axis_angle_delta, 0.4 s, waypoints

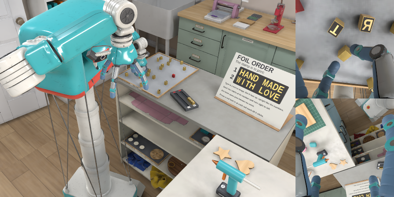R 380 -300 524, 0 0 -100, 0 100 0, 126, tips 0 -73 123, 72 0 123, 0 72 123, -72 0 123. L 111 467 35, -1 2 -100, 84 55 0, 26, tips 0 20 123, 96 0 109, 0 -20 123, -96 0 109. Base. Camera 699 -923 990, -29 74 -61, 93 36 1

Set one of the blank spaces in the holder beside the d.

right ring: 0.0 0.0 0.0
left position: 0.0 -0.1 -0.7; gripper: 1.3; thumb: 0.0 -0.8 0.0; index: 0.0 0.0 0.0; middle: 0.0 0.6 0.0; ring: 0.0 0.0 0.1
